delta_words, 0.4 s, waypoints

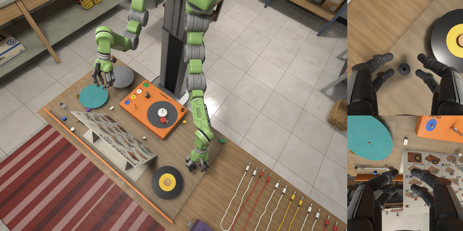R -299 878 585, -15 87 -47, 89 -9 -45, 23, tips 18 -20 147, 18 19 147, -18 19 147, -18 -19 147. L 222 1029 179, 2 91 -42, -100 0 -4, 46, tips 18 31 146, 18 -31 147, -18 -30 146, -18 31 146. Base. Camera 1114, 9 90 43, 100 -10 0

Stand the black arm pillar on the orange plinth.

R right 1 up 1 tipaway 0 open 1t500500500i500500500m500500500r500500500 L right 2 down 47 tipnear 1 open 1t500500499i500500500m500500500r500500500 B500500500
